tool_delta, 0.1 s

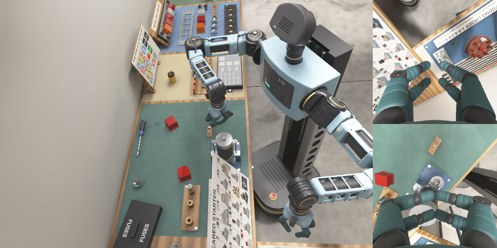R -20 1114 815, 0 100 0, 85 0 53, 0, tips 19 -8 109, 19 8 109, -19 6 108, -19 -6 108. L 201 1037 300, 2 99 -14, 80 -11 -59, 15, tips 19 16 131, 19 -16 131, -19 -15 131, -19 15 131. Base. Camera 2124, -13 80 59, 99 16 0

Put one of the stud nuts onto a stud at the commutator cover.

R426510492499499471499t500502499i500496497m500498499r500503498 L500500501500500500499t500501499i500500500m500500500r500500500 B500500500
